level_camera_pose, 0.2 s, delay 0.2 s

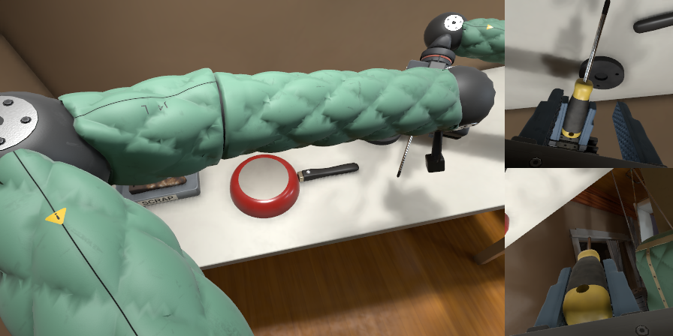R 335 508 485, -38 48 -79, 90 -1 -44, 31. L 298 471 417, 21 84 51, -92 -1 40, 54. Base. Camera 716, -8 81 58, 100 10 0
R584627371462548421590499456031 L575618354521584551408499540054 B500500500

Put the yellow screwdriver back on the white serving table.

R584627371462548421590499456000 L576617354524582552410499544054
